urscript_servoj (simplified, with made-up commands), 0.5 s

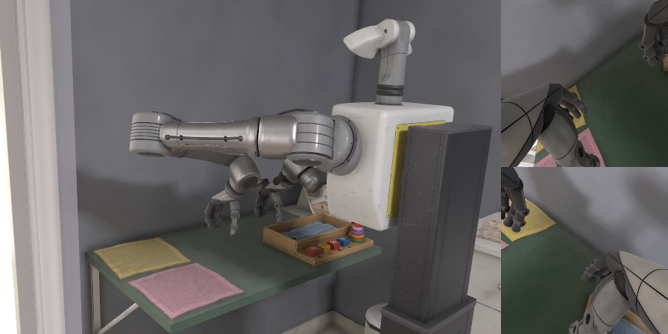R joints 55 41 -81 129 22 -93 98, 530 -65 148, -1 0 -100, 100 0 -1, 74, tips 11 6 134, 25 96 136, 7 96 135, -11 97 131. L joints 75 53 -87 122 -141 75 -84, 528 126 149, 0 0 -100, -100 -1 0, 75, tips 11 -5 133, 25 -96 135, 7 -97 135, -11 -97 131. Torso joints 786. Base. Camera -603 1005 669, 74 -64 -22, -65 -76 4
right: servoj([0.9617, 0.7232, -1.4139, 2.2544, 0.3827, -1.6213, 1.7133])
right: rq_move(72)
right: set_thumb([0.011, 0.006, 0.134])
right: set_index([0.025, 0.096, 0.136])
right: set_middle([0.007, 0.096, 0.135])
right: set_ring([-0.011, 0.097, 0.131])
left: servoj([1.3062, 0.9227, -1.5134, 2.1253, -2.4599, 1.3085, -1.4597])
left: rq_move(71)
left: set_thumb([0.011, -0.005, 0.133])
left: set_index([0.025, -0.096, 0.135])
left: set_middle([0.007, -0.097, 0.135])
left: set_ring([-0.011, -0.097, 0.131])
set_torso([0.786])
set_base([0.000, 0.000, 0.0000])

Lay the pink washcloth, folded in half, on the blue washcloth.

right: servoj([1.0312, 0.4216, -1.4446, 2.0800, 0.4026, -1.7348, 1.7851])
right: set_ring([-0.011, 0.096, 0.131])
left: servoj([1.2496, 1.2273, -1.5732, 2.1838, -2.4981, 1.0766, -1.5696])
left: set_thumb([0.011, -0.006, 0.133])
left: set_middle([0.007, -0.096, 0.135])
left: set_ring([-0.011, -0.096, 0.131])
set_base([0.000, 0.000, -0.0001])
